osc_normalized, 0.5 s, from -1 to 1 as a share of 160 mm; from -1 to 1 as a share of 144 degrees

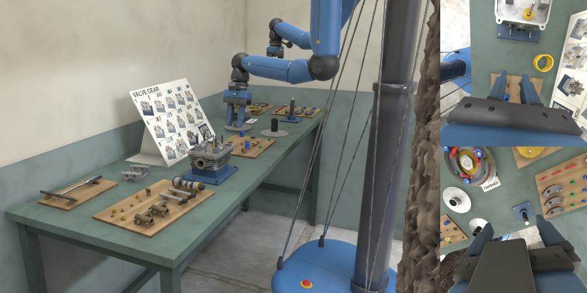R 562 -394 265, 0 0 -100, 0 -100 0, 94. L 365 253 139, -2 22 -98, 99 13 1, 31. Base. Camera -434 1403 484, 57 -76 -30, -80 -60 0

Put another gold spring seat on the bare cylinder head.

[0.000, 0.000, 0.000, 0.000, 0.000, 0.000, -1.00, 0.055, -0.787, -0.316, 0.077, 0.007, -0.025, 0.34, 0.000, 0.000, 0.000]
